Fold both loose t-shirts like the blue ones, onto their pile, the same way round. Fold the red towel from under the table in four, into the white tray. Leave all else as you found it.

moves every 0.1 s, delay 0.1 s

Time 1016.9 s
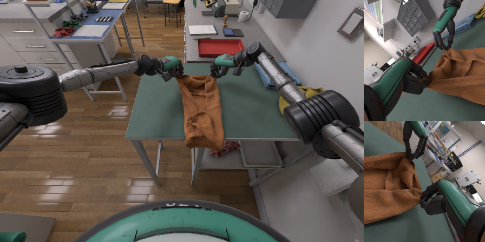C553 R546611405491597524422479558000t516544622i521558625m505560624r488554622l472556609e576561299 L499608403529590532440544433000t515457622i521446625m504447623r487450622l472448609e432548303 E500552

hold
hold
hold
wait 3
R499500498 L499499498 B501499500
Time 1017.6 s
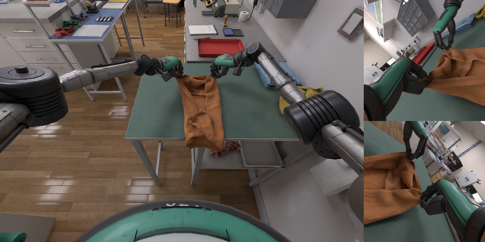C553 R546611405491597524422479558000t516544622i521558625m505560624r488554622l472556609e576561299 L499609404529590532440544433000t515457622i521446625m504447623r487450622l472448609e432548303 E500552

R497500496 L497499496 B503498500
R496500495 L496500494 B506496500
R495500493 L495500493 B508494500
R494501491 L494500492 B509493500
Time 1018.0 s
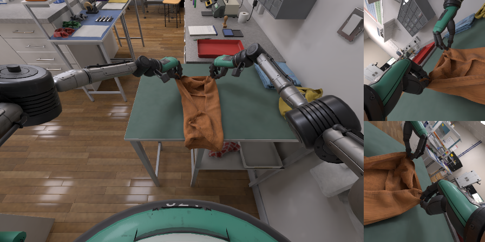C553 R545611403492597524422479558000t516544622i521558625m505560624r488554622l472556609e577563297 L498608402529590533440544433000t515457622i521446625m504447623r487450622l472448609e430547303 E500552

R494500490 L493500490 B510492500
R493499489 L492500488 B511492500
R491499488 L491499488 B512492500
R492500489 L491499489 B511492500
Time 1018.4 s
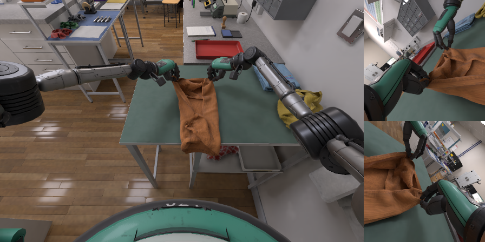C553 R542611399492597524422479558000t516544622i521558625m505560624r488554622l472556609e581568293 L494608397529590533440544433000t515457622i521446625m504447623r487450622l472448609e423545301 E500552

R492500490 L492500490 B510492500
R494500491 L494500491 B509493500
R495499493 L496499492 B507495500
R496499495 L496499495 B505497500
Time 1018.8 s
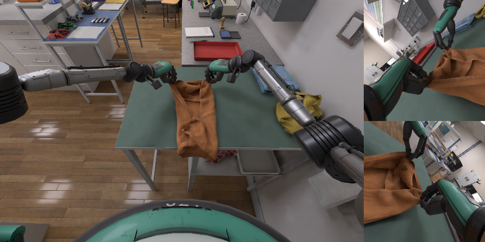C553 R539611394492597524422479558000t516544622i521558625m505560624r488554622l472556609e583571290 L491608393529590533440544433000t515457622i521446625m504447623r487450622l472448609e417542299 E500552

R497499497
hold
R499499499
hold
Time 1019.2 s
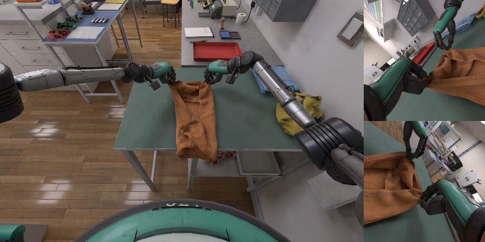C553 R538611393492597524422479558000t516544622i521558625m505560624r488554622l472556609e585571289 L490608392529590532440544433000t515457622i521446625m504447623r487450622l472448609e417542299 E500552

L501500499
hold
hold
hold
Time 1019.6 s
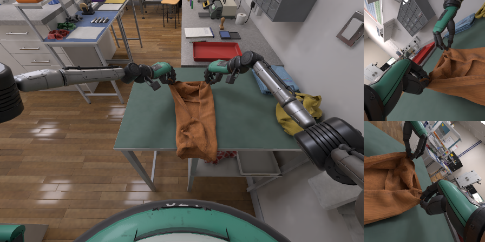C553 R538611393491597524422479558000t516544622i521558625m505560624r488554622l472556609e584571289 L491608392529590532440544433000t515457622i521446625m504447623r487450622l472448609e416542299 E500552

hold
hold
R500498500e502504501 L500498500e499498501
Re504508501 Le498497502
Re505512502 Le497498503
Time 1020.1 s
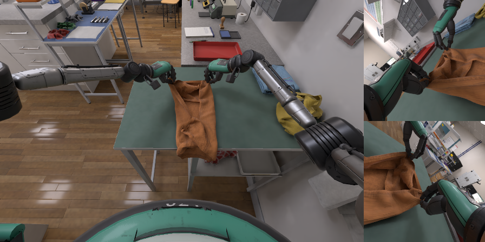C554 R538609393491597524422479558000t516544622i521558625m505560624r488554622l472556609e585571289 L491607392529590533440544433000t515457622i521446625m504447623r487450622l472448609e416540299 E500552

Re506514503 Le497497503
Re506515503 Le497497503
Re505516503 L500499500e497497503
R500498500e505514504 Le498498502
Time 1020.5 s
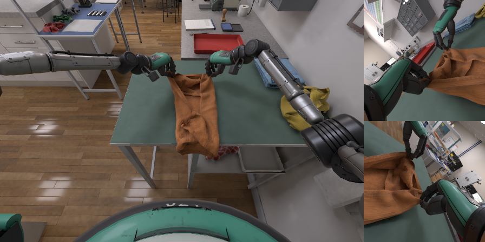C555 R538600391492597524422479558000t516544622i521558625m505560624r488554622l472556609e587569288 L491598390529590533440544433000t515457622i521446625m504447623r487450622l472448609e415530299 E500552

Re505513504 Le498499502
R500499500e503510503 L500499500e499499501
R500500500e502507502 L499500500e499499501
Re501503501
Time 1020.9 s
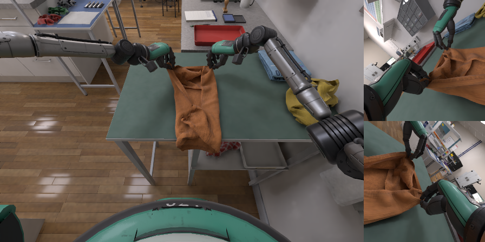C556 R538594389491597524422479558000t516544622i521558625m505560624r488554622l472556609e589568288 L491592388529590533440544433000t515457622i521446625m504447623r487450622l472448609e414524297 E500552

L500500499
hold
hold
hold
hold
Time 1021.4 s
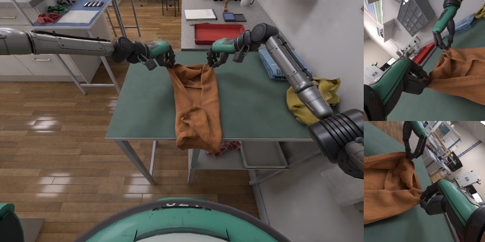C556 R538594389491597524422479558000t516544622i521558625m505560624r488554622l472556609e589568288 L491592388529590533440544433000t515457622i521446625m504447623r487450622l472448609e414524298 E500552

hold
R500504502498500500500 L499503504498500502500
R500508505496499499500 L499505508497500503500
R500510507495499499500 L499506510497500503500
R500510506494499499500 L499507510497500503500
